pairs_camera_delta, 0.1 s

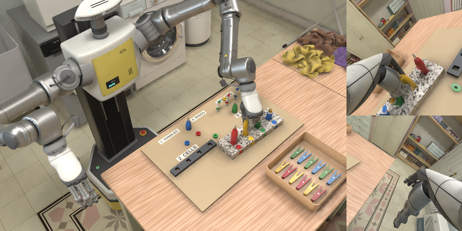R -272 214 953, 6 68 73, 57 58 -58, 104, tips 9 -10 133, 25 112 135, 7 113 135, -11 113 131. L 298 36 1264, 6 67 74, -31 -69 65, 10, tips 16 -33 134, 16 -70 135, 7 -48 68, -12 -47 60. Base. Camera 1076, -6 -68 -73

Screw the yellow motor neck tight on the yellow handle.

R: position x=-1 y=+1 z=+0 | L: position x=+1 y=+1 z=-1 rotation rx=+0.4 ry=+11.2 rz=+12.2 grip=-10 thumb thumb_x=+1 thumb_y=-12 thumb_z=-3 index index_x=+2 index_y=+12 index_z=-3 middle middle_x=+0 middle_y=+0 middle_z=+0 ring ring_x=+0 ring_y=+0 ring_z=+0 | base forward=+0 left=+0 turn_left=+0.0
